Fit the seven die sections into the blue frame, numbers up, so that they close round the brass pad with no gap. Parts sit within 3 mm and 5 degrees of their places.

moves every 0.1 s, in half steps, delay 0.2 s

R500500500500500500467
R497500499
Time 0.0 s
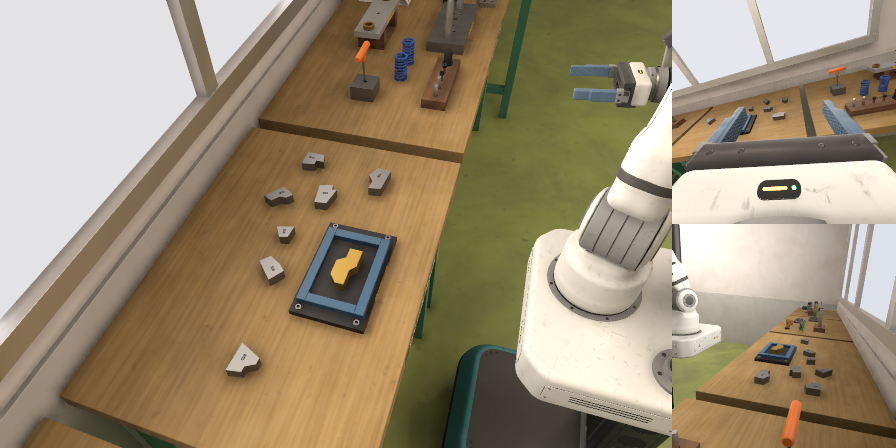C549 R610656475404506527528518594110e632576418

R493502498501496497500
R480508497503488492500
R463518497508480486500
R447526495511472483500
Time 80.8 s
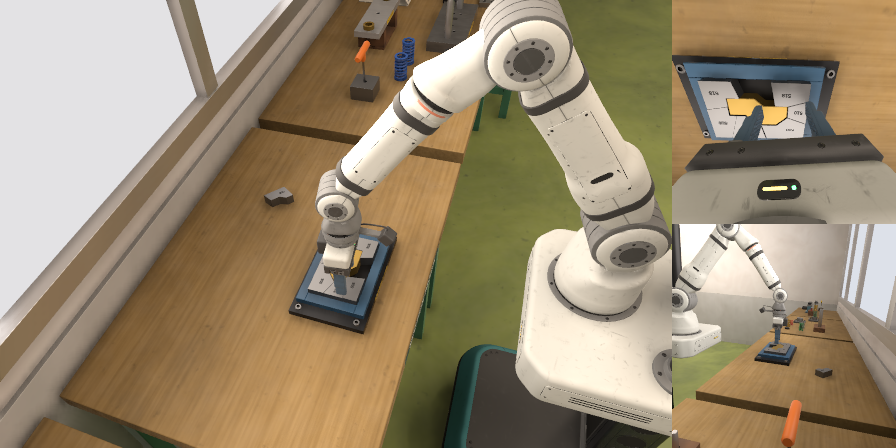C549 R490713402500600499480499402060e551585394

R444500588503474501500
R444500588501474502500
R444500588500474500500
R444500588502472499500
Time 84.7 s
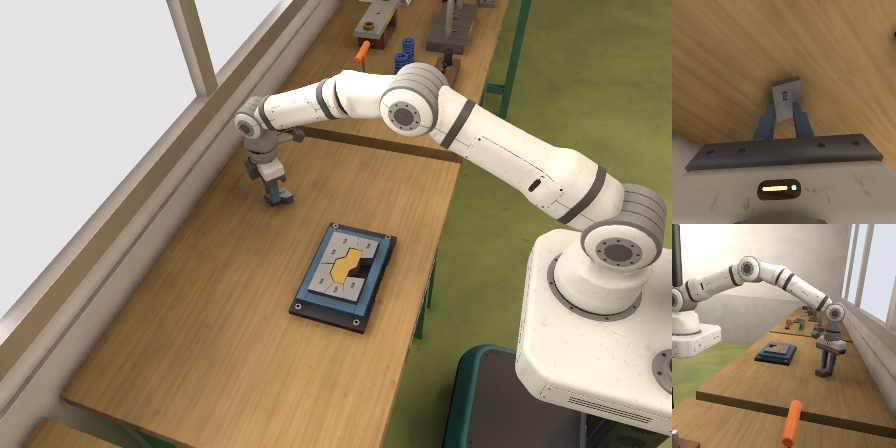C549 R448721469501600500548499412025e524629429

R510460492500508500500
R519448482500522500500
R531444469500538500500
R541454456500552500500
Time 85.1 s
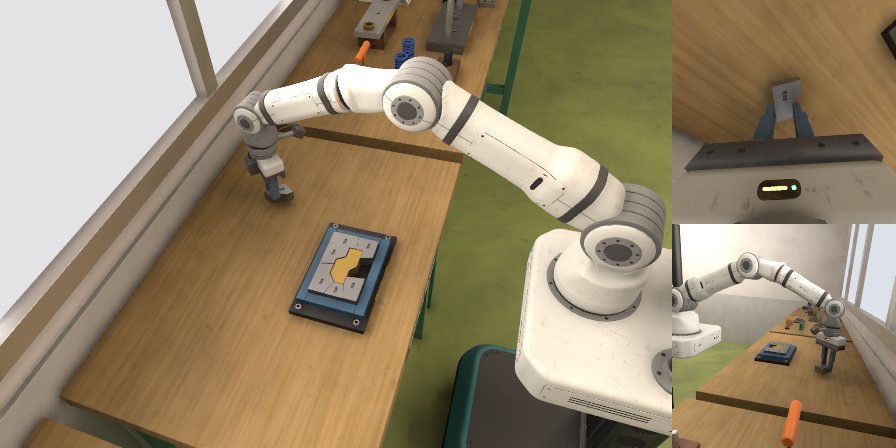C549 R449716468501600500544499410025e526626428

R549470449499560498500
R550486446499566498500
R552494446500568500500
R554496445500566500500
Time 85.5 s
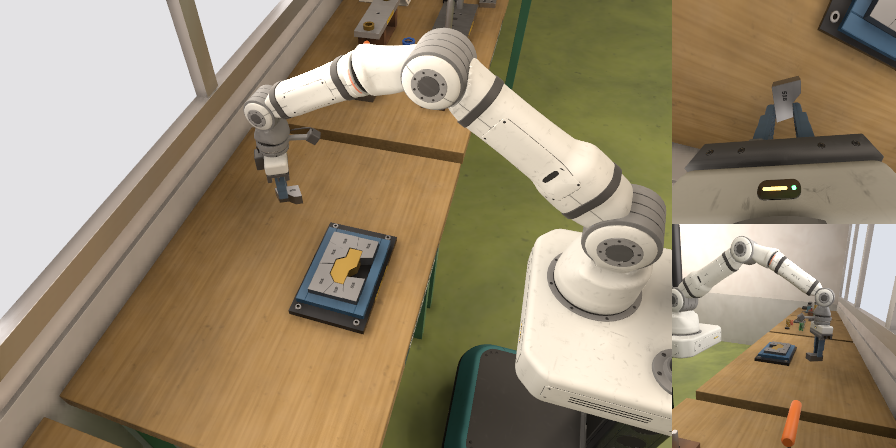C549 R458709458501600500506500400025e532611423

R554494445497566499500
R552496446497568499500
R552498446500568500500
R552498446500566500500
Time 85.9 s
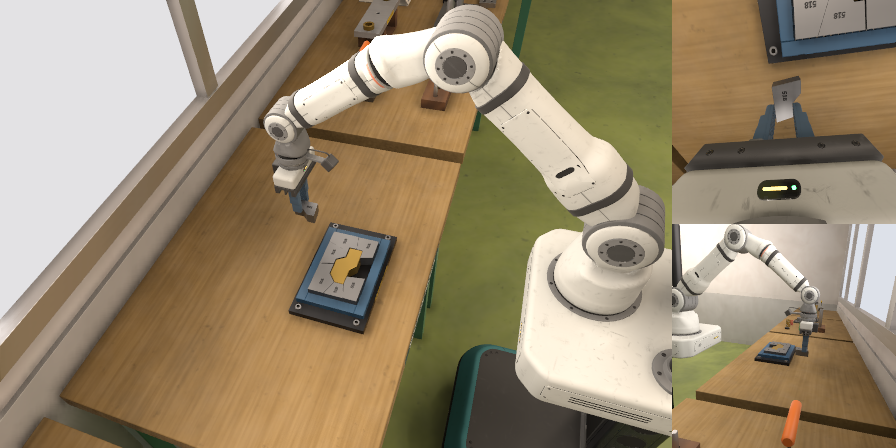C549 R469708446501600499457500410025e539600417

R552496446499566498500
R552496446499568498500
R552496446500568500500
R554496445500568500500
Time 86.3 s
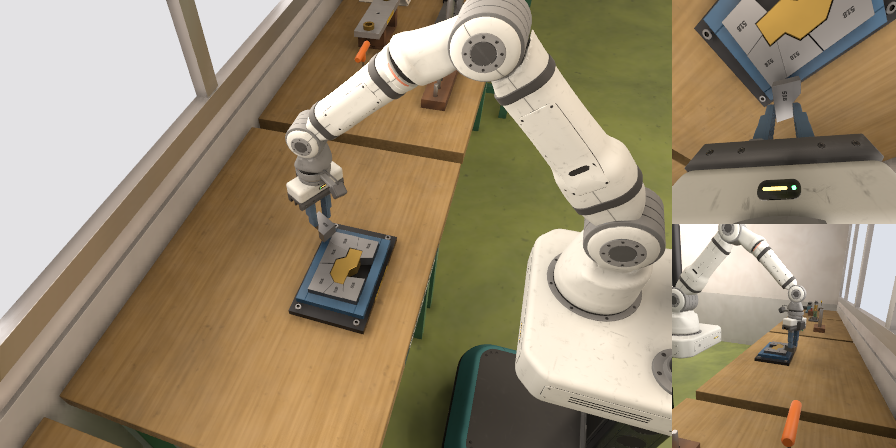C549 R480708434501600500420500441025e546592410

R552498446500566500500
R552500446500566500500
R552502446498566501500
R548502451497562499500
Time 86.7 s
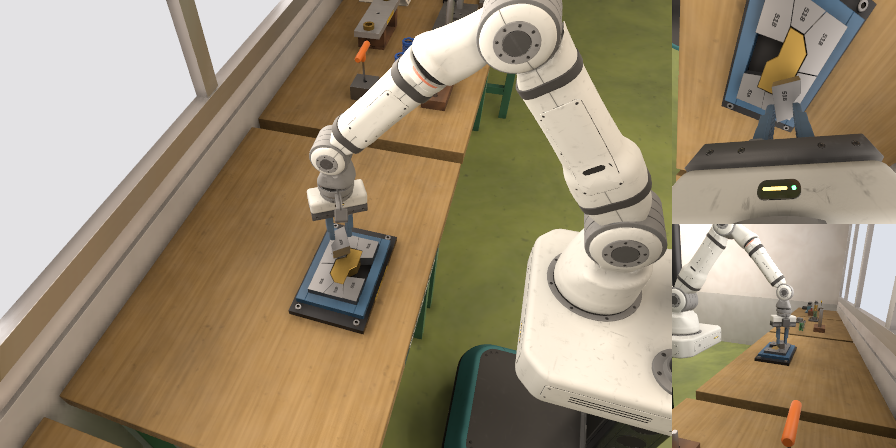C549 R491709423500600501401500486025e553585404

R540504459499552498500
R529506469500538500500
R519504482500522500500
R508500493500510500500
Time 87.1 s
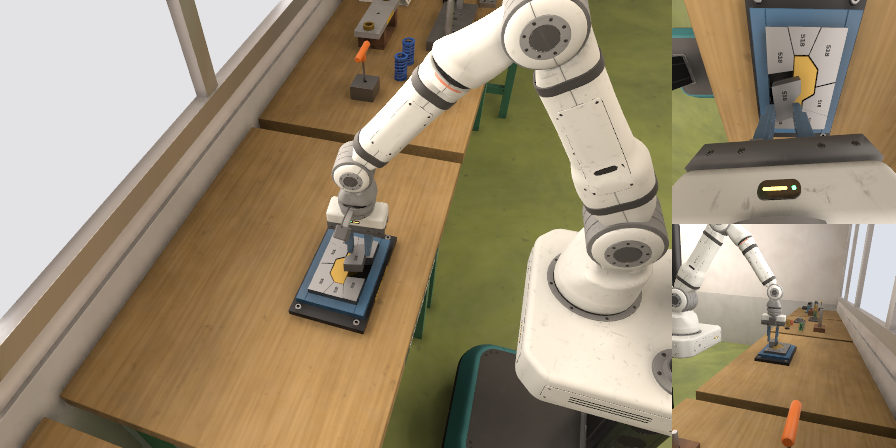C549 R500710413501600500404501528025e558581399

hold
hold
hold
hold
R500500500498500501500
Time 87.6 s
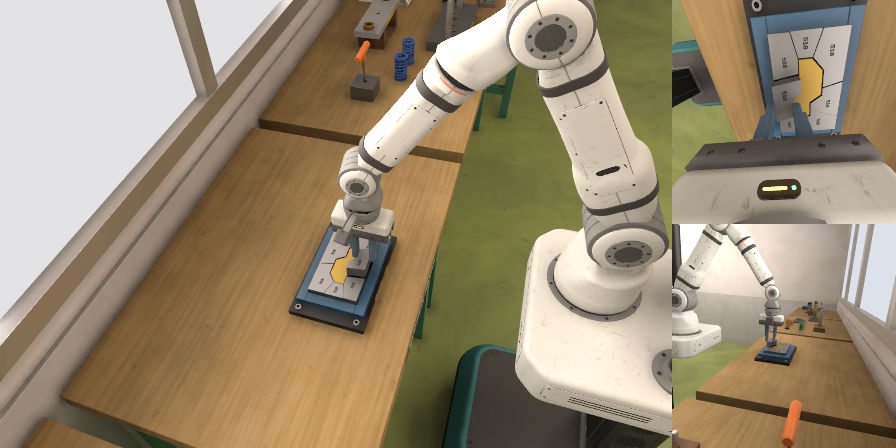C549 R501710411501600501406501534025e559580398

R500504500
R500506500
R499508498
R502508499
R502508499
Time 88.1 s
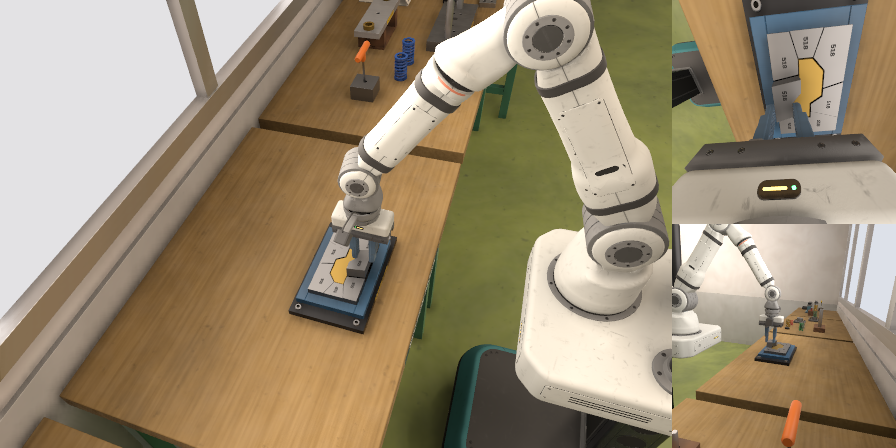C549 R501712411501600500406501534025e558581398

R500508500
R500508500
R500508500
R500508500
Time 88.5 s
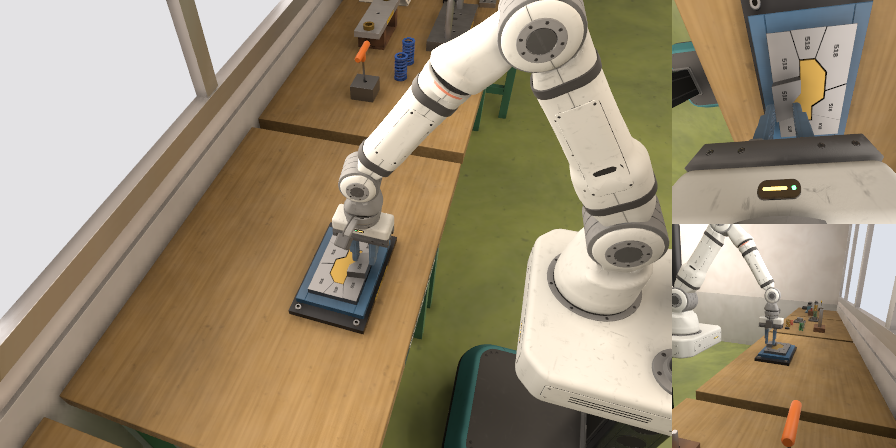C549 R501714411501600500406501534025e557582399

R500508500
R500504500
R502500499
hold
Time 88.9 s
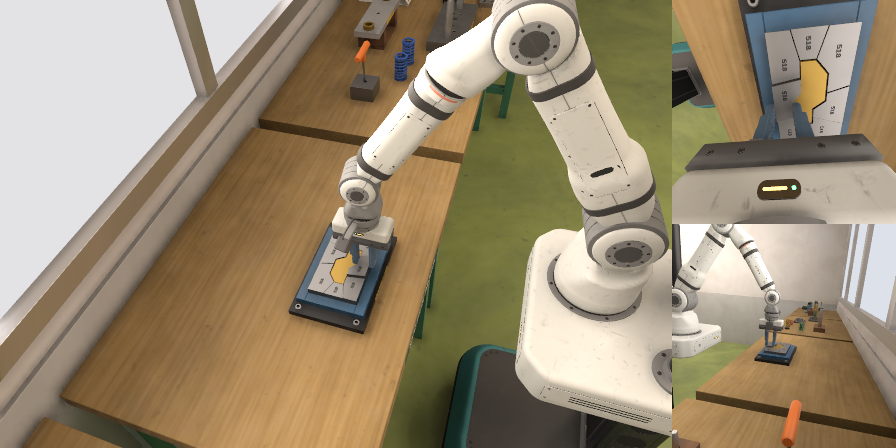C549 R501716411501600500406501534025e555583399

R500498500
hold
R500500500500500500514
hold
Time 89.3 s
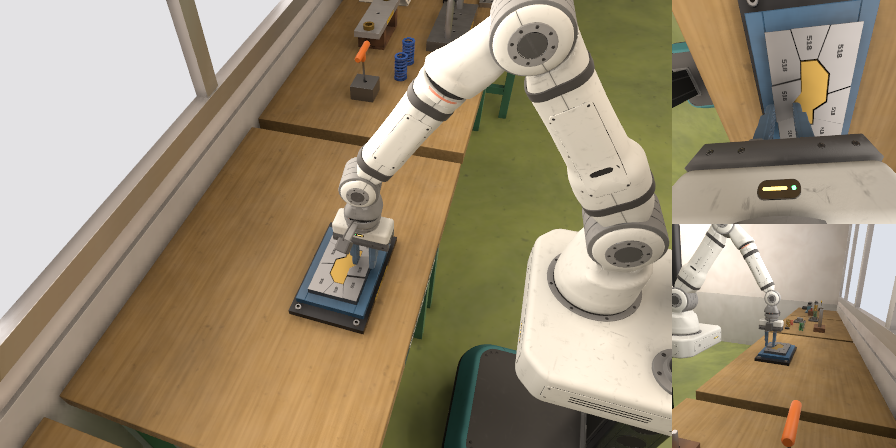C549 R501716411501600500406501534025e555583399

hold
hold
hold
hold
